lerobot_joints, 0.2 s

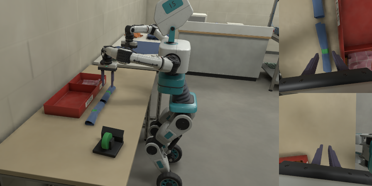R joints 116 50 -99 110 109 -94 -16, 412 -219 178, 0 0 -100, -97 25 0, 22. L joints 105 28 -107 90 104 -81 -31, 495 125 87, 0 0 -100, 100 0 0, 56. Torso joints 293. Base. Camera 41 1673 770, 12 -90 -42, -99 -16 5
{"right_j1.pos": 115.6, "right_j2.pos": 50.2, "right_j3.pos": -99.2, "right_j4.pos": 110.3, "right_j5.pos": 108.9, "right_j6.pos": -94.2, "right_j7.pos": -15.9, "right_grip.pos": 17, "left_j1.pos": 105.4, "left_j2.pos": 27.9, "left_j3.pos": -106.6, "left_j4.pos": 89.8, "left_j5.pos": 103.8, "left_j6.pos": -81.0, "left_j7.pos": -31.0, "left_grip.pos": 43, "t1.pos": 293.3, "forward.pos": 0.0, "left.pos": 0.0, "turn_left.pos": 0.0}

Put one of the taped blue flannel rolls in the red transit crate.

{"right_j1.pos": 115.6, "right_j2.pos": 50.1, "right_j3.pos": -99.3, "right_j4.pos": 110.2, "right_j5.pos": 108.9, "right_j6.pos": -94.2, "right_j7.pos": -16.0, "right_grip.pos": 17, "left_j1.pos": 104.1, "left_j2.pos": 27.8, "left_j3.pos": -107.0, "left_j4.pos": 89.9, "left_j5.pos": 102.7, "left_j6.pos": -79.9, "left_j7.pos": -30.8, "left_grip.pos": 43, "t1.pos": 293.3, "forward.pos": -0.1, "left.pos": 0.0, "turn_left.pos": 0.0}
